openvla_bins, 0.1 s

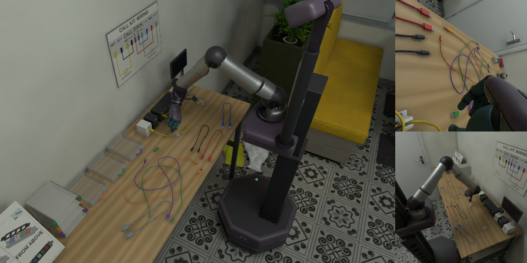R -146 -21 1690, -44 70 56, 22 69 -69, 14, tips 16 26 124, 15 68 125, 7 43 74, -10 41 66, -21 39 60. Base. Camera 2112, 0 -70 -72

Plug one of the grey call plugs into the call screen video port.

128 126 125 127 131 134 38 128 128 128 128 128 128 128 128 128 128 128 128 128 128 128 128 128 128
